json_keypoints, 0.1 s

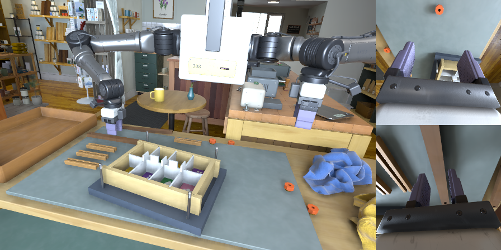R 323 -354 61, 0 0 -100, -100 0 0, 34. L 460 300 250, 0 0 -100, 98 -17 0, 77. Base. Camera 1085 98 454, -91 -17 -39, -21 98 6
{"right": {"points": [323.6, -354.6, 181.2, 350.7, -354.4, 61.2, 296.2, -354.3, 61.2]}, "left": {"points": [459.8, 300.2, 370.2, 507.9, 291.6, 250.3, 412.3, 308.4, 250.1]}, "base": [0.0, 0.0, 0.000]}

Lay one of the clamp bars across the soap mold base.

{"right": {"points": [322.5, -356.3, 172.2, 349.5, -356.2, 52.2, 295.1, -355.7, 52.2]}, "left": {"points": [460.0, 300.3, 370.4, 508.1, 291.8, 250.6, 412.5, 308.6, 250.3]}, "base": [0.2, 0.0, 0.000]}
